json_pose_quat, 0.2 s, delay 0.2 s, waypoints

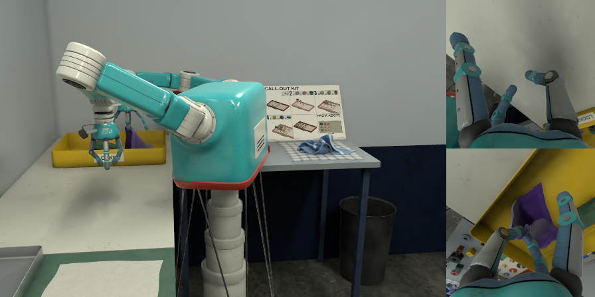R 496 -268 150, 0 1 -100, 36 -93 -1, 0, tips 0 -2 122, 76 0 122, 0 12 121, -76 0 122. L 323 227 160, -1 0 -100, 87 49 -1, 24, tips 0 19 123, 92 0 112, 0 -19 123, -95 0 109. Base. Camera -384 1455 573, 25 -93 -26, -97 -26 0
{"right": {"position": [0.496, -0.268, 0.150], "rotation": [0.005, -0.983, -0.185, 0.000], "gripper": 0.000, "thumb": [0.000, -0.002, 0.122], "index": [0.076, 0.000, 0.122], "middle": [0.000, 0.012, 0.121], "ring": [-0.076, 0.000, 0.122]}, "left": {"position": [0.323, 0.227, 0.160], "rotation": [0.002, -0.506, -0.862, 0.004], "gripper": 0.024, "thumb": [0.000, 0.019, 0.123], "index": [0.092, 0.000, 0.112], "middle": [0.000, -0.019, 0.123], "ring": [-0.095, 0.000, 0.109]}, "base": [0.000, 0.000, 0.000]}

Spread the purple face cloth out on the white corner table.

{"right": {"position": [0.492, -0.279, 0.231], "rotation": [0.003, -0.982, -0.189, 0.000], "thumb": [0.000, 0.026, 0.097], "index": [0.075, 0.000, 0.122], "middle": [0.000, -0.025, 0.088], "ring": [-0.075, 0.000, 0.122]}, "left": {"position": [0.323, 0.226, 0.160], "rotation": [0.002, -0.504, -0.863, 0.004], "thumb": [0.000, 0.018, 0.123], "index": [0.096, 0.000, 0.108], "ring": [-0.096, 0.000, 0.109]}}
